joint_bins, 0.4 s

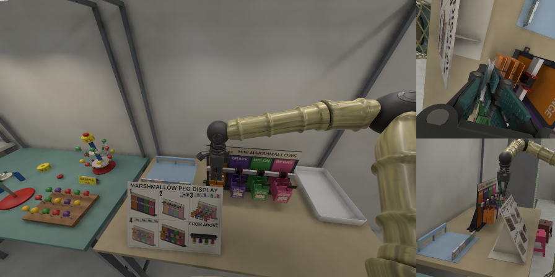R joints 115 36 70 124 -76 -75 -1, 578 -39 270, 2 0 -100, 99 -11 2, 7. Torso joints 671. Base. Camera 140 -1 760, 84 0 -55, 0 -100 0

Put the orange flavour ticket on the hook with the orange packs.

123 127 124 124 123 131 127 11 128 128 128 128
